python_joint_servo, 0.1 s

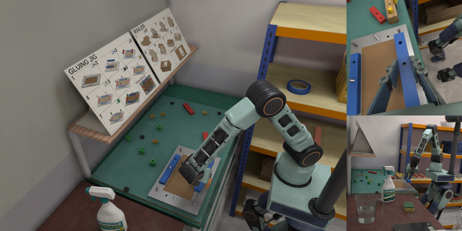R joints -40 33 -1 111 -32 67 -29, 384 109 95, 0 -64 -77, -100 1 -1, 30. Torso joints 367. Base. Camera 186 829 1010, 34 -71 -62, -91 -41 -3
arm.servo_j([-0.693, 0.575, -0.010, 1.944, -0.567, 1.169, -0.506])
arm.gripper.move(0.030)
torso.move(0.367)
base.move(0.000, 0.000, 0.000)

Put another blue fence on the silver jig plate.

arm.servo_j([-0.692, 0.590, -0.011, 1.942, -0.570, 1.158, -0.500])
arm.gripper.move(0.000)
